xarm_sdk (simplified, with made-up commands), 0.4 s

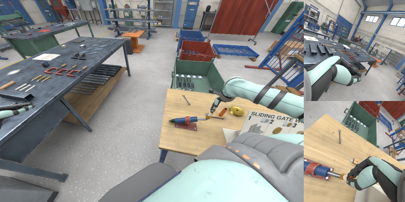R 225 -543 209, -16 33 -93, 41 -83 -37, 5, tips 14 29 104, 20 43 105, 6 50 107. L 523 256 381, 47 -83 -31, -87 -50 0, 0, tips 12 -34 104, 20 -40 105, 5 -41 105. Base. Head -29 46. Camera 68 -39 681, 60 -33 -72, -48 -88 0
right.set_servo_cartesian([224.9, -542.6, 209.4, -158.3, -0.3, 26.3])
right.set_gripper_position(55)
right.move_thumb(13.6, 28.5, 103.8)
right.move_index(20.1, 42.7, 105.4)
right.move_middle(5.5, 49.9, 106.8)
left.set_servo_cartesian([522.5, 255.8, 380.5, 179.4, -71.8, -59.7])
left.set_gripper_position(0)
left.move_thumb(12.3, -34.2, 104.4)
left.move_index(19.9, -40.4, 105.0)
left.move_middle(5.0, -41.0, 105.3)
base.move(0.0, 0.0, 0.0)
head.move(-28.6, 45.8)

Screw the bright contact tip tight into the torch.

right.set_servo_cartesian([223.8, -543.0, 209.8, -158.0, 0.1, 25.4])
right.set_gripper_position(0)
right.move_thumb(13.6, 38.1, 100.7)
right.move_index(18.3, 37.1, 103.2)
right.move_middle(5.1, 40.7, 102.9)
left.set_servo_cartesian([521.8, 255.8, 380.6, 179.6, -71.8, -59.9])
left.move_thumb(12.3, -37.9, 103.2)
left.move_index(20.2, -40.3, 104.5)
left.move_middle(4.9, -39.7, 104.7)
base.move(0.0, -0.1, 0.0)
head.move(-28.6, 45.7)
